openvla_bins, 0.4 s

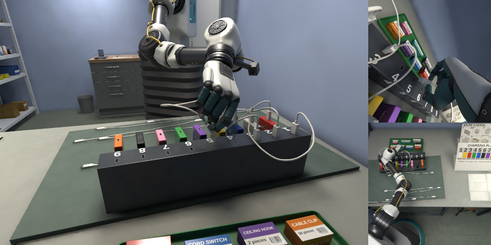R 47 13 442, -44 89 16, 27 30 -92, 4, tips 18 33 107, 19 59 108, 7 45 63, -10 43 56, -22 42 51. Base. Camera 347, -2 -92 -39

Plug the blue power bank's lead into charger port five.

129 128 127 122 121 145 0 128 128 128 128 128 128 128 128 128 128 128 128 128 128 128 128 128 128
